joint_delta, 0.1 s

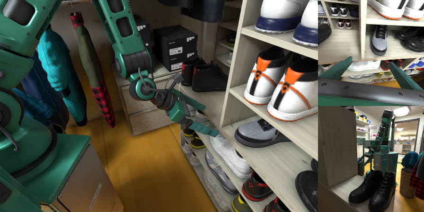R joints 31 44 -25 140 12 -48 39, 508 -576 718, 20 -77 -61, -97 -24 0, 128. Camera 30 -506 1166, 76 17 -62, 15 -99 -9

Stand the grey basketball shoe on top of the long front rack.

R492563476482558449598500
